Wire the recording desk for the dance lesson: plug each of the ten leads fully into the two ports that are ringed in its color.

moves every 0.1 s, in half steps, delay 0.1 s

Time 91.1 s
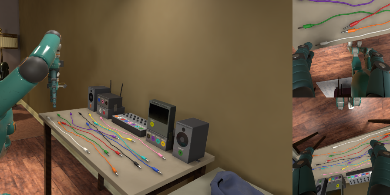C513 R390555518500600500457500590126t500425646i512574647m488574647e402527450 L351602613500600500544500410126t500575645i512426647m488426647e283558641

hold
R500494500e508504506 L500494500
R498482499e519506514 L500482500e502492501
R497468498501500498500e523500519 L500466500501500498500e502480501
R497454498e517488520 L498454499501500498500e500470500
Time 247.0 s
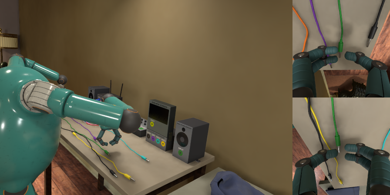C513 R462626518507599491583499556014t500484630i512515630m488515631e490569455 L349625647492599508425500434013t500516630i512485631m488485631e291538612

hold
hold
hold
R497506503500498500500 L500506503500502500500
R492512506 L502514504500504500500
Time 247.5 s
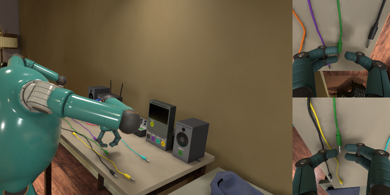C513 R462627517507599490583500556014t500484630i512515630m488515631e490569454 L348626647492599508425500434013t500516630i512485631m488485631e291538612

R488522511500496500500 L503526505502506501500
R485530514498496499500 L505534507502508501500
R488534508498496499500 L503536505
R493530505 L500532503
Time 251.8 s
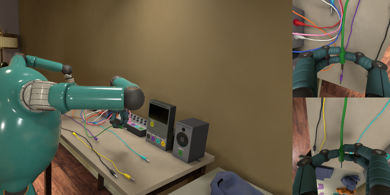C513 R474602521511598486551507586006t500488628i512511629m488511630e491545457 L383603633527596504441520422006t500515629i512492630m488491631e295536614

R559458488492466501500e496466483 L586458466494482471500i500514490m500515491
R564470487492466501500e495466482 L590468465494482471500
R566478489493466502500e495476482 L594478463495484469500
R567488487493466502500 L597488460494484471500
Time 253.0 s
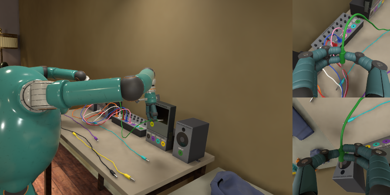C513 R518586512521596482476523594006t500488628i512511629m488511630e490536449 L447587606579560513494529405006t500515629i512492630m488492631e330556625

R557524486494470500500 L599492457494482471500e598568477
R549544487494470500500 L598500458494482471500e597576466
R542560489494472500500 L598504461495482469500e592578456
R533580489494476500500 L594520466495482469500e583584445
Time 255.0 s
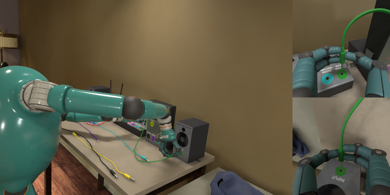C513 R544629508528595484433531567006t500488628i512511629m488511630e492555453 L505607588591511540539506408006t500515629i512492630m488492631e378609579

hold
R503500503 L500504500
R507500504501498498500 L500508500499500502500e498508487
R510500506 L497514500497500503500e496514483
R512500508503498500500 L498518499497500503500e495512485
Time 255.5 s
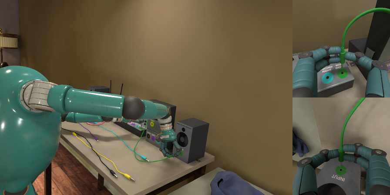C513 R545629508529594485433531567006t500488628i512511629m488511630e492555454 L505609588591512540539506408006t500515629i512492630m488492631e378610578

R512502511 L497522500e496510489
R512500511 L500518500
R512500513 L500520500
R514500512 L500520500
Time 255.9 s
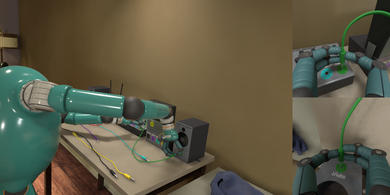C513 R548629510529595486432530567006t500488628i512511629m488511630e492556456 L504613588591513540539506408006t500515629i512492630m488492631e377612575

R514500512 L500520500
R513500512 L500520500e496510483
R515500513 L498524499e496514478
R517500515 L500528500e496514478
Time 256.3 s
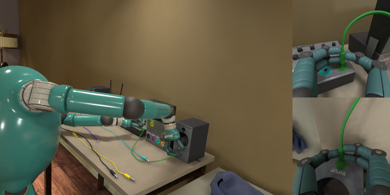C513 R550629512529595486432530567006t500488628i512511629m488511630e491557460 L504616588591513540539506408006t500514629i512492630m488491631e376614573

R518500516 L500530500e496512483
R520498517 L500534500e496510486
R520498517 L500536500i500514491m500515490e496510486
R518498516 L500532500e496512483
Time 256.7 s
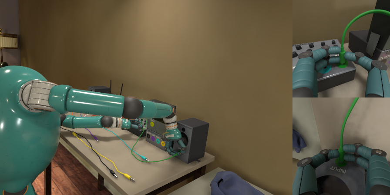C513 R552630514529595486432531567006t500488628i512511629m488511630e491559464 L504619588591512539539506408006t500514629i512492630m488491631e376615570

L500524500e496510486
Le497508492
R506498505 L500514500
R503498503 L500506500e497506492
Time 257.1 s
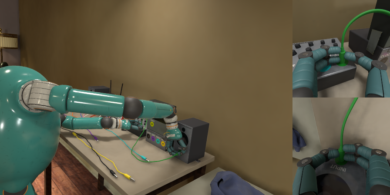C513 R553630515529595486432531567006t500488628i512511629m488511630e491559466 L504620588591512539539505408006t500514629i512491631m488491631e376616568

R503498503 L500504500e497504492
R503498503 Le498502496
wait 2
L501500501
hold
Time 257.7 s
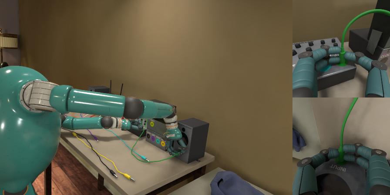C513 R553629515529595486432531567006t500488628i512511630m488511630e491559465 L504620588591513540539505408006t500514629i512492630m488491631e376617567

hold
hold
R502500501i500487493m500486492 L500502500t500489494i500509495m500510495
R500500500t500509494i500493496m500491495 Lt500498499i500502499m500502499
R498496499t500500499i500500499m500499499 L494502498t500501500i500499500m500499500
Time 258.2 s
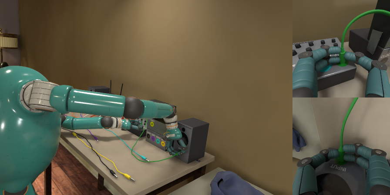C513 R553629515529595486432531567006t500488628i512511630m488511630e491558464 L504620588591513540539506408006t500514629i512492631m488491631e376617568

R496488502t500496501i500504501m500503500 L485502492t500503500i500497500m500497500
R490472499500502500500t500496501i500504501m500503500 L471496485500502503500t500503499i500496499m500496499
R481456497500504500500t500496501i500504501m500503500 L458488479502504507500i500497499
R472448486501508501500t500498500i500502500m500502500 L449474471504508514500t500499500i500496500m500496500e461508541
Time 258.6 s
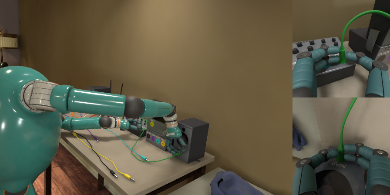C513 R552626515529595486433531567011t500486629i512514630m488513630e491557463 L501619587591514539539506408011t500517629i512489631m488489631e373619568

R465444480503512500500 L442464463503512521500m500497500e465496557
R462444474504520501500 L441454461506518527500e475482568
R462452474504526501500i500499500 L445454465508520531500e486468567
R466470484506528500500 L452466476508520534500e496460565
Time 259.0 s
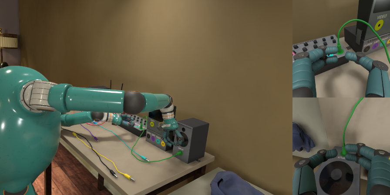C513 R546616512529595486438530572015t500484629i512515631m488515630e492550454 L491613580591523534532512406014t500516629i512486631m488485631e366618579

R473484492506530500500 L462476488508522534500e503454564
R476498497507534501500 L470490500508522534500e504452559
R479498503507534501500 L476494509509520532500e506450553
R479498503506534500500 L478496513508520531500
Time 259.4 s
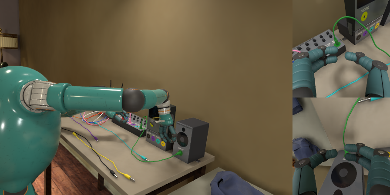C513 R538610509525596484458525587015t500483629i512515631m488515630e492547450 L480607576587545521510524404014t500516629i512485631m488485631e365609592

R476502503506532500500 L478500513506520532500
R477502501508534499500 L477498514508520534500
R480500501508534499500 L478498513508520534500
R479500503506534500500 L479500511506520532500
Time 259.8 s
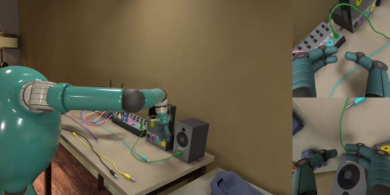C513 R533610509521596483481521596015t500483629i512515631m488515630e491547450 L475607579577563512490531405014t500516629i512485631m488485631e367599601

R477502501506532500500 L479500511506520532500
R477502501508532499500 L478500513509522532500
R479500500508534499500 L478500513509522532500
R479500503506534500500e500494497 L479500511506520532500
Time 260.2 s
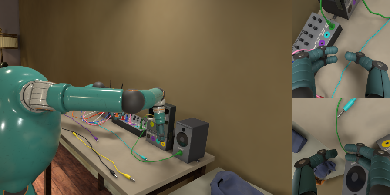C513 R528610509518597484505515599015t500483629i512515631m488515630e491548449 L470607581562579505468531411014t500516629i512485631m488485631e370589606

R479500503506534500500 L479500511506518532500
R479500503508534499500 L478500513509520532500
R479500500508534499500 L478498513509520532500
R477500501506532500500 L479500511508520531500
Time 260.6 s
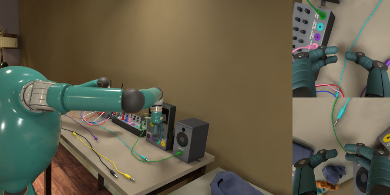C513 R524610510514598485531510595015t500483629i512515631m488515630e491547448 L465607583542591503448526419014t500516629i512485631m488485631e374581607

R477502501506532500500 L481502510506520532500
R477506501508534499500 L479506511508520534500
R477512501508534499500 L479514511509520532500
R475528502506532500500 L475534510509518529500e515478492
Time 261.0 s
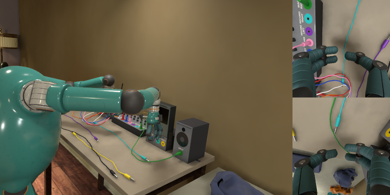C513 R519610510511599487553505585015t500483629i512515631m488515630e491548446 L460608586520598503432517429014t500516629i512485631m488485631e380574606

R472548502506532500500 L472552513507518528500e508480497
R472560502506528500500 L473564516506516527500e505494497
R473564503506524500500 L475570513504514522500
R482548503506516500500 L482554508502510515500
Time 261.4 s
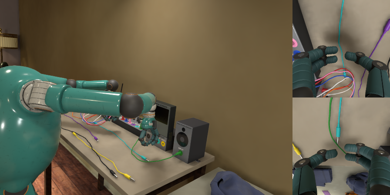C513 R514618511509599489570502572015t500483629i512515631m488515630e491551444 L455616588503600507421507439014t500516629i512485631m488485631e382570605

R489528501503510500500 L489532504503506508500
R494514500 L494516500
hold
hold
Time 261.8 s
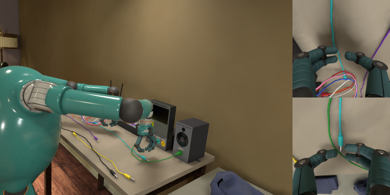C513 R510627511508599490577500564015t500483629i512515631m488515630e491555444 L451626590493599510417500444014t500516629i512485631m488485631e383573604

hold
R499506502
R496514505
R493524508500502500500
R492532509
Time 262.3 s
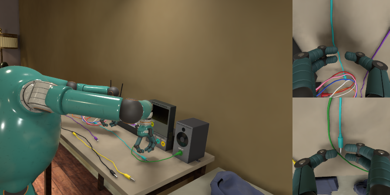C513 R509628512508599491577500564015t500483629i512515631m488515630e491556445 L451627590493599510417500444014t500516629i512485631m488485631e383573604

R493534508
R496532505
R499524502
R500520500
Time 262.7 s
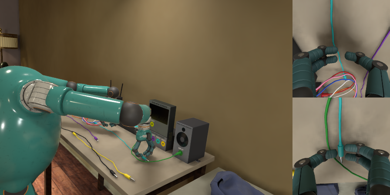C513 R508634513507599490578500563015t500483629i512515631m488515630e491560447 L451627590493599510417500444014t500516629i512485631m488485631e383573604

R500512500
R500508500
hold
R500504500500500500500i500501501
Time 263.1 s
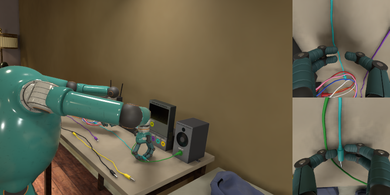C513 R508638513508599491578500563014t500483629i512514630m488515630e491561447 L451626590493599510417500444014t500516629i512485631m488485631e383573604

hold
Rt500501501i500502502
hold
Rt500505500i500497501m500495500
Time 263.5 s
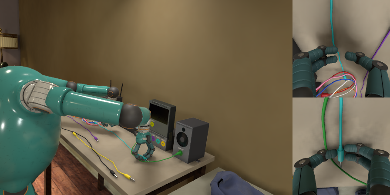C513 R508638513508599491578500563014t500484629i512514629m488515630e491561447 L451627590493599510417500444014t500516629i512485631m488485631e383574604

Rt500505500
Ri500496501
Rt500501499i500499500m500498499
Rt500509494i500494497m500493496
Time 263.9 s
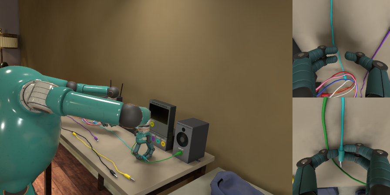C513 R508638513508599491578500563009t500486630i512512630m488513631e491561447 L451627590493599510417500444014t500516629i512485631m488485631e383574604

Rt500515490i500489494m500487493
Rt500517488i500487493m500485491
Rm500486492
Ri500487493m500486492
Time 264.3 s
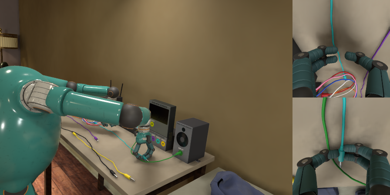C513 R508638513508599491578500563006t500488628i512512629m488511630e491561447 L451627590493599510417500444014t500516629i512485631m488485631e383574604

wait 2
R496494502
R493484505e502486504
R489464512
R484448515
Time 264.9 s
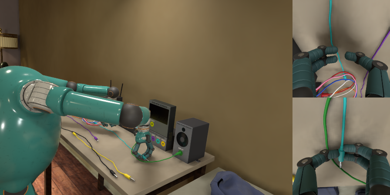C513 R508637514508599491578500563006t500489628i512511629m488511630e491560447 L451627590493599510417500444014t500516629i512485631m488485631e383574604

R477430511
R472420502
R471420488500504500500
R474428469500510500500
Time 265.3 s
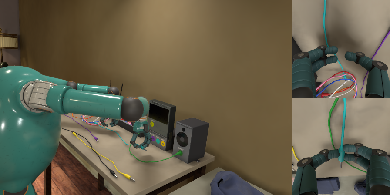C513 R503622516508599491578500563006t500489628i512511629m488511630e491554447 L451626590493599510417500444014t500516629i512485631m488485631e383573604

R488448450500516500500
R503470436499520502500
R518490425499522502500 L500500500
R530504420499520502500e479478433
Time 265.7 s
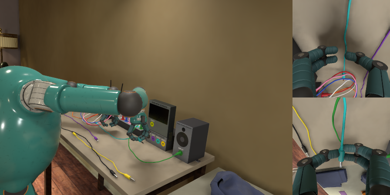C513 R500611508508599490583499556006t500489628i512511629m488511630e490547437 L451626590493599510417500444014t500516629i512485631m488485631e383573604

R539512420499514502500e478480438
R543514421499510502500e477484442
R545518422500506500500e477488448
R546514426500506500500e476486452
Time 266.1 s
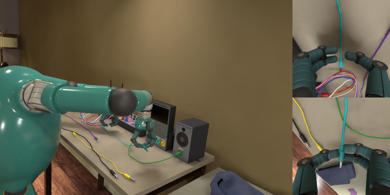C513 R508613489505599489590501544006t500489628i512511629m488511630e485543424 L451627590493599510417500444014t500516629i512485631m488485631e383574604

R540514431500506500500
R536510441
R524510457498502499500
R514506475
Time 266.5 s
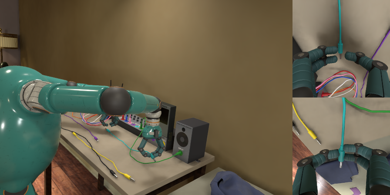C513 R517616474505599489591500541006t500489628i512511629m488511630e480540415 L451626590493599510417500444014t500516629i512485631m488485631e383573604

R506502490
R503500497
hold
hold
L504506498
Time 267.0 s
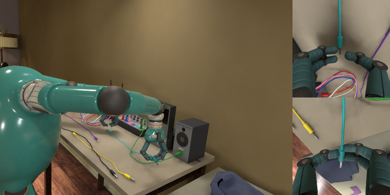C513 R519616471505599489592500540006t500489628i512511629m488511630e480540414 L451626590493599510417500444014t500516629i512485631m488485631e383573604

L508512494499498502500
L515522489499496502500
L516530488500496500500
L512534489
